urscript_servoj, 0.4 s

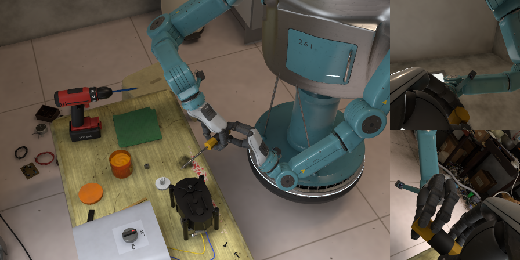R joints 52 49 -36 112 80 -74 -34, 506 -192 253, 0 0 -100, 26 97 0, 19, tips 16 28 125, 22 62 125, 5 61 125. L joints 47 -8 -59 39 -10 76 37, 456 -178 249, 5 -100 0, 0 0 -100, 19, tips 15 -30 124, 21 -62 125, 4 -65 125. Torso joints 109. Camera 1331 165 1314, -59 -30 -75, -42 90 -3
servoj([0.9121, 0.8609, -0.6327, 1.9482, 1.3973, -1.2853, -0.5975]) # right
rq_move(205) # right
set_thumb([0.016, 0.028, 0.125]) # right
set_index([0.022, 0.062, 0.125]) # right
set_middle([0.005, 0.061, 0.125]) # right
servoj([0.8288, -0.1326, -1.0288, 0.6732, -0.1746, 1.3234, 0.6464]) # left
rq_move(205) # left
set_thumb([0.015, -0.030, 0.124]) # left
set_index([0.021, -0.062, 0.125]) # left
set_middle([0.004, -0.065, 0.125]) # left
set_torso([0.109])

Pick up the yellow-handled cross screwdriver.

servoj([0.9134, 0.8609, -0.6329, 1.9476, 1.3990, -1.2873, -0.5988]) # right
rq_move(243) # right
set_thumb([0.016, 0.033, 0.123]) # right
set_index([0.022, 0.059, 0.124]) # right
set_middle([0.005, 0.060, 0.125]) # right
servoj([0.8289, -0.1320, -1.0288, 0.6735, -0.1745, 1.3232, 0.6472]) # left
rq_move(246) # left
set_thumb([0.017, -0.047, 0.119]) # left
set_index([0.020, -0.051, 0.122]) # left
set_middle([0.004, -0.057, 0.123]) # left
